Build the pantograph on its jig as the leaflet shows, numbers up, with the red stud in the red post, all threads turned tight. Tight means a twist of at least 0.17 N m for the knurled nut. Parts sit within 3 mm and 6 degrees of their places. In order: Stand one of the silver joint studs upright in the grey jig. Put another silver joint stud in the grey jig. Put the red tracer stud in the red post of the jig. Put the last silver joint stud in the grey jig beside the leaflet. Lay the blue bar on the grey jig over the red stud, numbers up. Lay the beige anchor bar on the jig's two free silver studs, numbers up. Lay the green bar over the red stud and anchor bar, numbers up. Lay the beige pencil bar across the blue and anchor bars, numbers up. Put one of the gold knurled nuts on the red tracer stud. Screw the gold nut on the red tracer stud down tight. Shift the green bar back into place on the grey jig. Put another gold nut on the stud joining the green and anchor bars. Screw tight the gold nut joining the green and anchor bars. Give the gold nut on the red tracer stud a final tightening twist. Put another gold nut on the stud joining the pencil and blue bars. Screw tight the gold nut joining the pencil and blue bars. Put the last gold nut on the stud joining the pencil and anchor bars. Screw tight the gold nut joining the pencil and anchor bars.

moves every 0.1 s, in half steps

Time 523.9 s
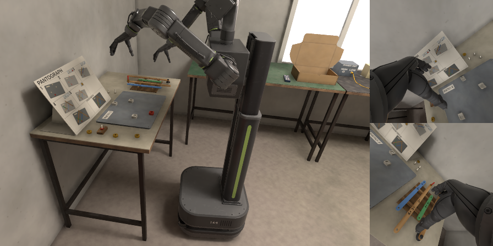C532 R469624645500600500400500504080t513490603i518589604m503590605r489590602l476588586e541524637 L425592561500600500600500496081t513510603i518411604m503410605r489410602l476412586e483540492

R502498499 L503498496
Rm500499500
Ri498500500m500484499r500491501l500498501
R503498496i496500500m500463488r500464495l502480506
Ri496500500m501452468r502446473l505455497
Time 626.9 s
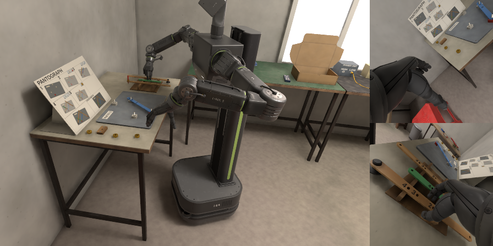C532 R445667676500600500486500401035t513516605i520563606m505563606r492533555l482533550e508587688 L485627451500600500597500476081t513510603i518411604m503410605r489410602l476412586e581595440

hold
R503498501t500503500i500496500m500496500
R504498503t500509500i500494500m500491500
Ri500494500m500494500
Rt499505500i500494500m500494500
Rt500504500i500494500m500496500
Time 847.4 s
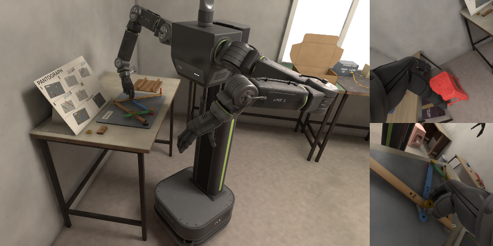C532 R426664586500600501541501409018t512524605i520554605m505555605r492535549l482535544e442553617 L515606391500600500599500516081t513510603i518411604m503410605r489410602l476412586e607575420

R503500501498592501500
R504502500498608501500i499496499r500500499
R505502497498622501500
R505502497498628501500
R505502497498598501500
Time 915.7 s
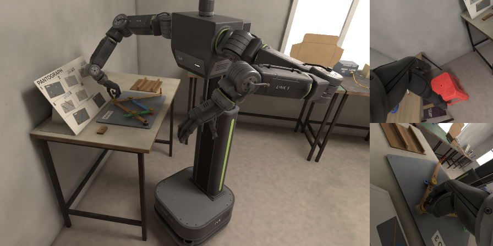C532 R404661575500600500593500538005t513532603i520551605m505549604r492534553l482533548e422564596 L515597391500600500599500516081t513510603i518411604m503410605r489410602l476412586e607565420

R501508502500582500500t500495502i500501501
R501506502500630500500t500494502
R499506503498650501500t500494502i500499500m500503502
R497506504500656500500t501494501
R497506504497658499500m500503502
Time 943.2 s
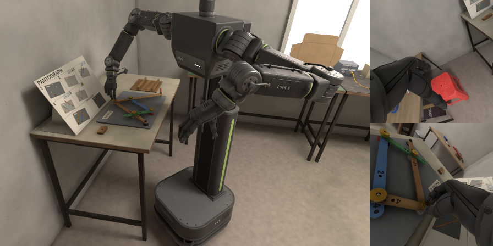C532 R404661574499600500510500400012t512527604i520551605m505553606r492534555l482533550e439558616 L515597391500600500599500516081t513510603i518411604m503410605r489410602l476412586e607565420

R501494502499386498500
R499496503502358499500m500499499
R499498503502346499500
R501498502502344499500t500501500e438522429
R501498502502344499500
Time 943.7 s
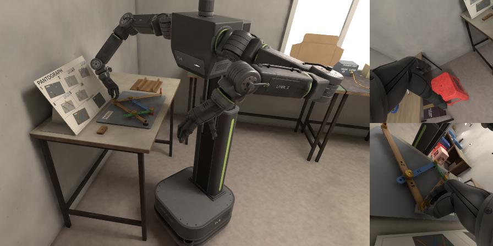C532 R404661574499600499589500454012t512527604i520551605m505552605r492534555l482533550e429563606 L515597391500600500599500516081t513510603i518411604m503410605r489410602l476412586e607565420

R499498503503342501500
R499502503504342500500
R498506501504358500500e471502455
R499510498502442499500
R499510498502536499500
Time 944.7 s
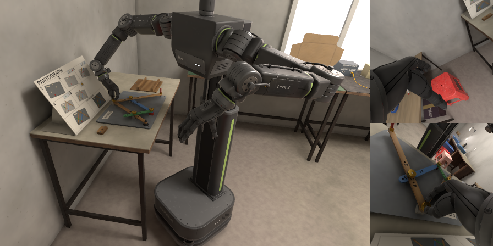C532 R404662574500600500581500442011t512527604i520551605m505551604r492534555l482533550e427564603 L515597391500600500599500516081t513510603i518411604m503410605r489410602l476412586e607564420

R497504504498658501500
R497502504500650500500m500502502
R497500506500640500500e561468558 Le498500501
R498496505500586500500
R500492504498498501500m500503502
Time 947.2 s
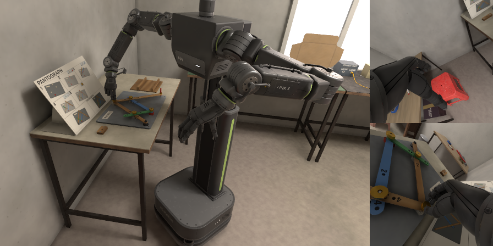C532 R404661574500600501509501400012t513527604i520551605m506552605r492534555l482533550e437558615 L515597391500600500599500516081t513510603i518411604m503410605r489410602l476412586e606566420

R500490504500438500500
R500494500500378500500e451524456
R501496502500354500500m500499499
R499498503502346499500t500499500e438524432
R499498503502344499500
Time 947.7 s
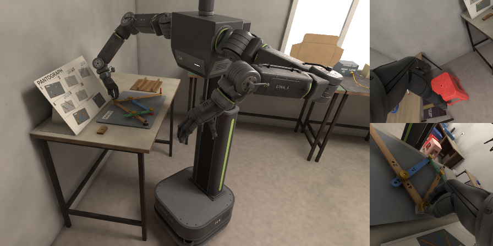C532 R404661574499600499581500441012t513527604i520551605m505552605r492534555l482533550e430562608 L515597391500600500599500516081t513510603i518411604m503410605r489410602l476412586e606565420

R497496504503342501500m500499500
R499498503503342501500
R498504501504342500500e464506447
R497508499504380500500
R497510499502470499500
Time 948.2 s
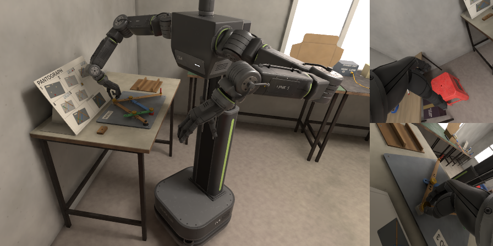C532 R404661575500600499593501536012t512527604i520551605m505552605r492534555l482533550e422565597 L515597391500600500599500516081t513510603i518411604m503410605r489410602l476412586e607565420

R500508500502562499500
R501508502500622500500
R500506500500648500500
R497506499498656501500
R496506500498658501500t501501500m499502501
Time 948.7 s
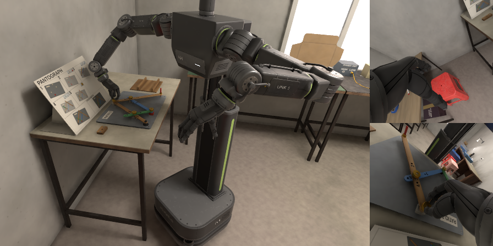C532 R405662574500600500589500455012t512526604i520551605m506551604r492534555l482533550e426565602 L515597391500600500599500516081t513510603i518411604m503410605r489410602l476412586e606565420

R496506502500660500500m499502502
R495502503500660500500
R497494504500660500500m500500501e566456567
R501488506500642500500t503500501m500499500
R504488507497596499500t504499501m500499499
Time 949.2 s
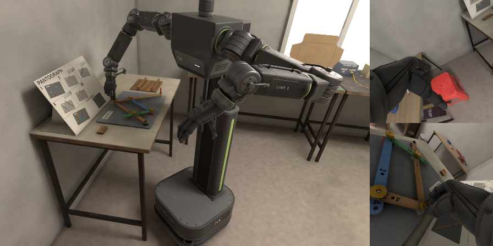C532 R404661574500600501505501400012t513528605i520551605m505552606r492534555l482533550e437558615 L515597391500600500599500516081t513510603i518411604m503410605r489410602l476412586e606566420

R503490505497552499500t502499500
Rt500499500
Rt499500500
hold
R503500501500496500500
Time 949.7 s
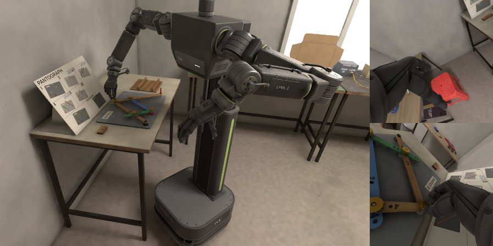C532 R404661575500600500490500400012t513527605i520551605m505552605r492534555l482533550e441557618 L515597391500600500599500516081t513510603i518411604m503410605r489410602l476412586e606566420

R503498501501460502500
R503498501501412502500
R501500502500372500500
R499500503502352499500
R499500503502346499500e433530432
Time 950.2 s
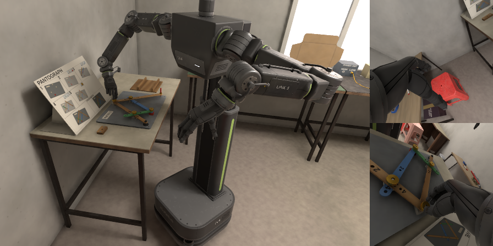C532 R404661574499600499557500418012t513527605i520551605m505552605r492534555l482533550e434560612 L515597391500600500599500516081t513510603i518411604m503410605r489410602l476412586e606566420

R499500503502344499500
R498498501503342501500
R499498503504342500500
R498500501504342500500e459506442
R498506501504350500500
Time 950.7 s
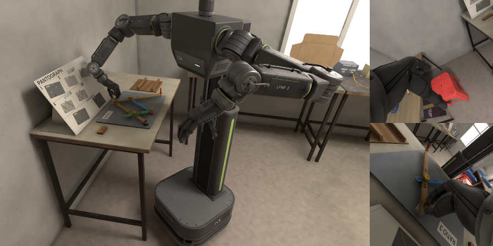C532 R404661575499600499599501514012t513527605i520551605m505552605r492534555l482533550e424564599 L515597391500600500599500516081t513510603i518411604m503410605r489410602l476412586e607565420

R497508499502422499500
R500510500502518499500
R500508500500598500500
R500506500500638500500
R497506499500652500500m500500501
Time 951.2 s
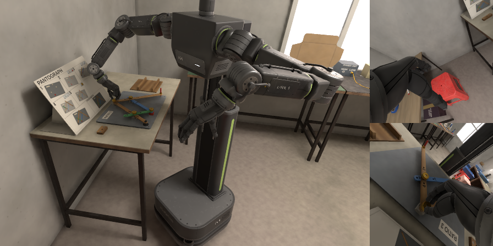C532 R404662575500600500600500497012t512527605i520551605m505553605r492534555l482533550e424565599 L515597391500600500599500516081t513510603i518411604m503410605r489410602l476412586e607565420

R498506501500658500500
R499504503500658500500
R499504507498658501500t503498500
R499502507498648501500t505498501
R500500509497634499500t507497501
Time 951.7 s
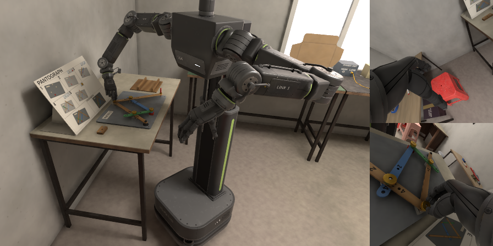C532 R404662574499600500536501407010t508529603i520552605m505552605r492534555l482533550e433561611 L515597391500600500599500516081t513510603i518411604m503410605r489410602l476412586e607565420

R502496508497612499500
R503492505499538498500t508496501
R502490504500456500500
R501492502500390500500t500499500
R499494503500358500500t497501500
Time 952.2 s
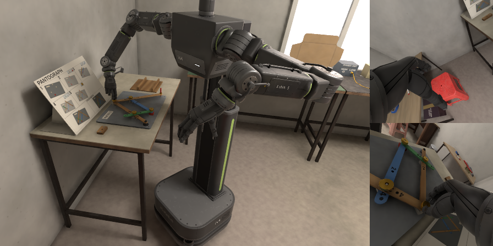C532 R404661575499600499540500409014t516525605i520551605m505552605r492534555l482533550e436559613 L515597391500600500599500516081t513510603i518411604m503410605r489410602l476412586e606565420

R500496500502348499500
R501498502502344499500
R501498502502344499500t499501500e448518435
R501498502502342499500
R498502501504342500500
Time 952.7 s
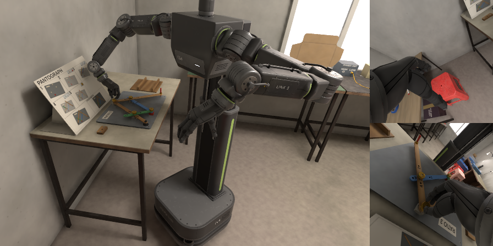C532 R404661575500600498600500495012t513527605i520551605m505552605r492534555l482533550e425564601 L515597391500600500599500516081t513510603i518411604m503410605r489410602l476412586e607565420

R498506501504354500500
R497510499503432501500
R500510500502528499500
R501508502500602500500
R500508500500640500500e522496531
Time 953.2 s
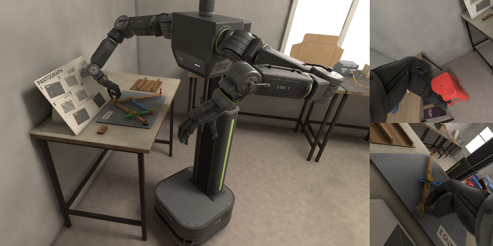C532 R405662575500600500600500505012t512527604i520551605m505551605r492534555l482533550e423566598 L515597391500600500599500516081t513510603i518411604m503410605r489410602l476412586e607565420

R497506499498654501500e531488545
R497506499500658500500
R499504503500660500500
R498504505498660501500t503498501
R499496507498660501500
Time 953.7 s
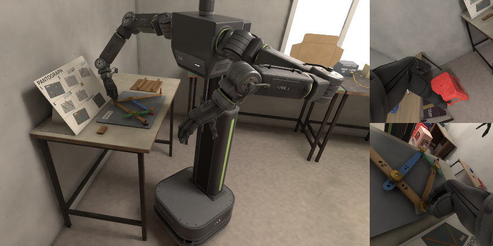C532 R404662574499600500550501414010t509529604i520551605m505552605r492534555l482533550e431562609 L515597391500600500599500516081t513510603i518411604m503410605r489410602l476412586e607565420

R500488509497654499500t506497501e571460564
R502488508497616499500t507496501e555470550
R503490505497568499500e536484528
Rt499500500e518494513
Rt498501500
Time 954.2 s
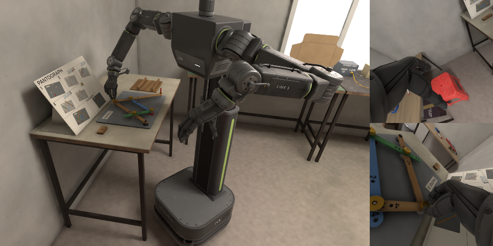C532 R404661575500600500492500400013t515525605i520551605m505552605r492534555l482533550e441557617 L515597391500600500599500516081t513510603i518411604m503410605r489410602l476412586e606565420

hold
Rt499501500
hold
R503498501500494500500t499496500i500505500m500505500
R502498499500478500500t500493500i500508500m500508500
R504500498500452500500m500507500
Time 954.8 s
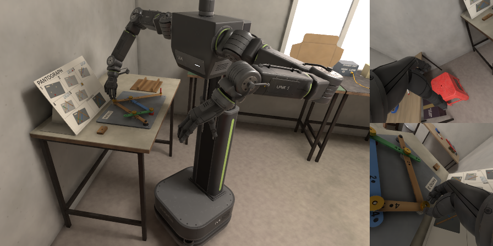C532 R404660575500600500494499400019t513524605i520555605m505556605r492534555l482533550e441557617 L515597391500600500599500516081t513510603i518411604m503410605r489410602l476412586e606565420

R502500499500416500500
R502500499500388500500t500498500
R501500502502372499500
R501502502503366501500
R499508503503362501500
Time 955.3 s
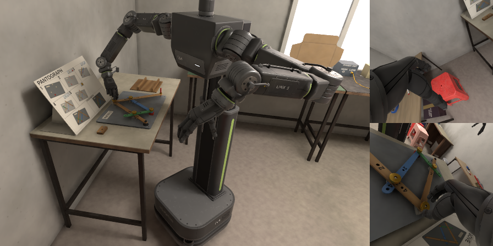C532 R404661574499600499563500422027t513520605i520559605m505559605r492534555l482533550e432561609 L515597391500600500599500516081t513510603i518411604m503410605r489410602l476412586e606565420

R499512503503362501500e444524430
R499514503502362499500
R498514501502362499500
R498512501503362501500
R500510500503380501500
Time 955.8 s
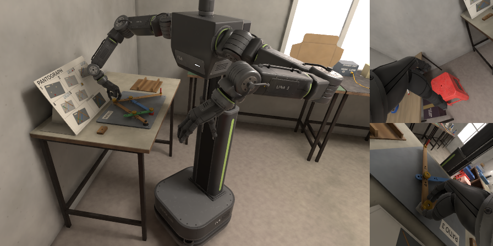C532 R404664575500600499600500508027t513519605i520559605m505559605r492534555l482533550e423566597 L515597391500600500599500516081t513510603i518411604m503410605r489410602l476412586e607565420

R500504500503422501500
hold
R500500500
hold
R502500499500498500500
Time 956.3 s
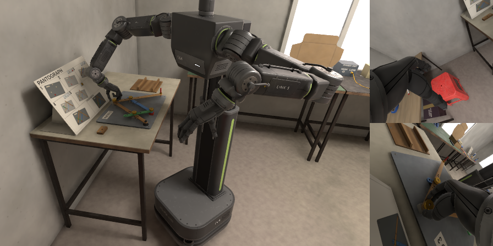C532 R404664574500600500591501541027t513519605i520559605m505559605r492534555l482533550e421566594 L515597391500600500599500516081t513510603i518411604m503410605r489410602l476412586e607565420

R503500501
Rt500503500i500497500m500498500
R501500502500506500500t500506500i500495500m500495500
R501500502500512500500i500495500m500495500
R501498502500528500500t500502500i500499500m500499500
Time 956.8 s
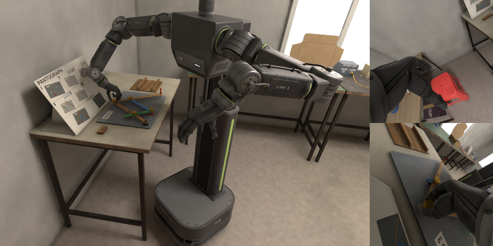C532 R404665574500600500592500539020t513523605i520555605m505556606r492534555l482533550e421566594 L515597391500600500599500516081t513510603i518411604m503410605r489410602l476412586e607565420

R503498501500546500500t500506498i500498499m500499499r500500499l500500499e504498507
R503498501500572500500t501511497i500496499m500496498r500500497l500500498
R503500501500598500500l501500498
R503500501500614500500t502511497i499496499l501500498
R503498501498624501500r500500498l501501498
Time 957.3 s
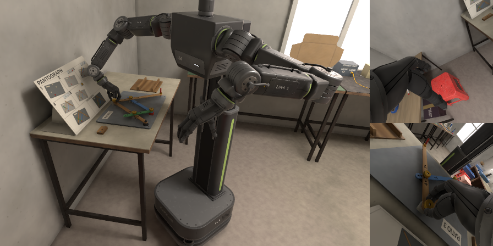C532 R404665574500600500599500488017t510524604i520554605m505555605r492534553l482533548e423566598 L515597391500600500599500516081t513510603i518411604m503410605r489410602l476412586e607566420

R501498502498626501500t505511497r500500498
R502498504498624501500t507510497r500500498l500500498
R502498504498592501500t509510497r500500498l500500498
R502496504500554500500
Rt511510498i499495499r500500498l500500498
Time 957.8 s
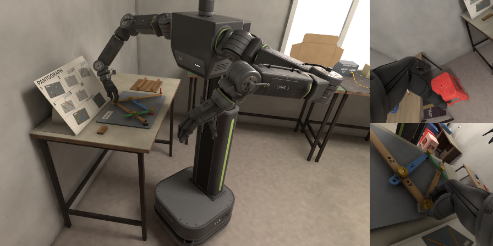C532 R404665574499600500566501425016t507526603i520555605m505555605r492534550l482534545e430564606 L515597391500600500599500516081t513510603i518411604m503410605r489410602l476412586e607566420

R504498503
hold
Rt511509498i498494498r500501499l500501499
R506498503498494501500t506505499i499496499m500498499
R506498503498478501500t501501500i500499500m500499500r500500501l500500501
